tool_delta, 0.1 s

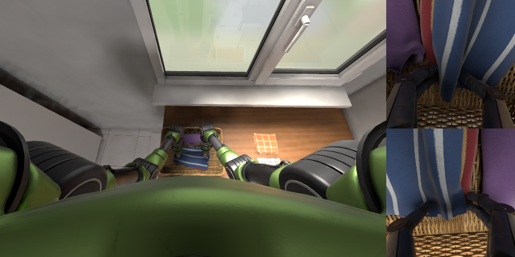R 83 1043 235, 0 100 1, 0 -1 100, 63, tips 0 -41 146, 12 38 146, -12 38 147. L -101 1044 231, 0 100 2, -1 2 -100, 35, tips 0 25 145, 12 -28 147, -12 -28 147. Base. Head 0 69. Camera 1071, 0 93 36, 100 0 0

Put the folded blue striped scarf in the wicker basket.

R500501502499500500498t500502500i500500500m500500500 L500500502500500500536t500521501i500483500m500483500 B500500500
